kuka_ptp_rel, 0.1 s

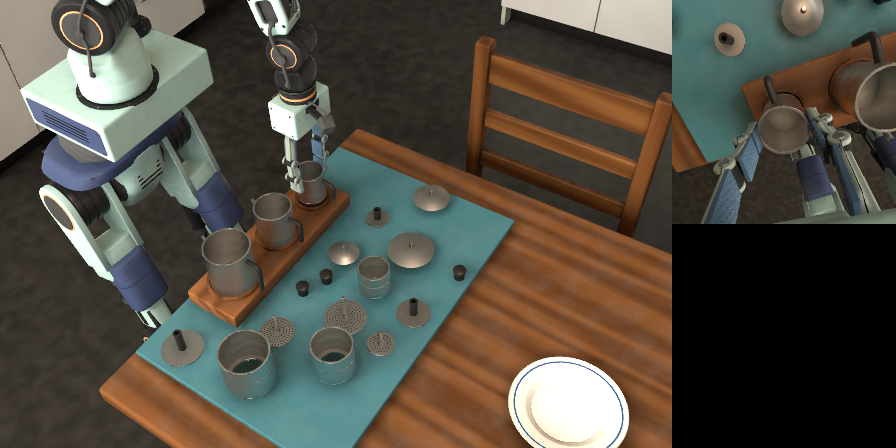R joints -25 30 -4 134 7 16 18, 345 126 114, 0 0 -100, -6 -100 0, 55. Torso joints 411. Base. Camera 1032 -655 1090, -43 53 -74, 82 57 -7

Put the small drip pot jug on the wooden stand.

PTP_REL {A1 0.14, A2 0.78, A3 0.17, A4 -0.12, A5 0.12, A6 -0.68, A7 -0.10}
GRIP(46.2)
